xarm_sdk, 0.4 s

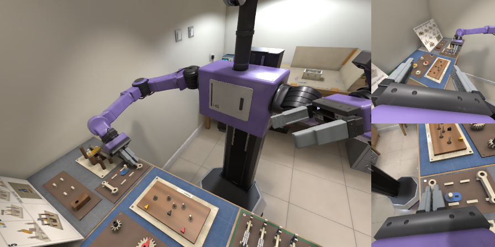R 527 -192 28, -15 74 -65, 98 20 0, 8. L 380 276 326, 65 -69 -32, -76 -57 -29, 94. Base. Camera 705 318 537, -57 -59 -57, -68 73 -7
right.set_servo_cartesian([526.8, -191.7, 28.4, -180.0, -49.1, 101.7])
right.set_gripper_position(70)
left.set_servo_cartesian([379.9, 276.3, 325.6, -137.3, -64.3, -92.7])
left.set_gripper_position(850)
base.move(0.0, 0.0, 0.0)

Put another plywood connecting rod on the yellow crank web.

right.set_servo_cartesian([529.0, -193.0, 49.0, -179.9, -49.1, 99.4])
right.set_gripper_position(0)
left.set_servo_cartesian([380.0, 276.3, 325.5, -137.3, -64.3, -92.7])
